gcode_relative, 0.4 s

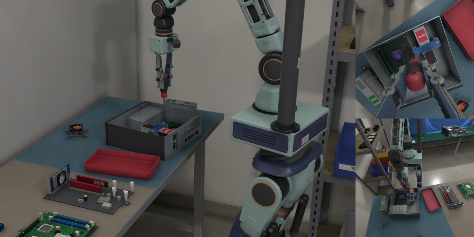R 484 27 267, 0 0 -100, 4 100 0, 29. Base. Camera -775 1574 945, 56 -73 -38, -79 -61 0

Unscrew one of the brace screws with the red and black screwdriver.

G91 G1 X-0.3 Y-2.0 Z0.6 A0.0 B0.0 C-49.1 S19.4
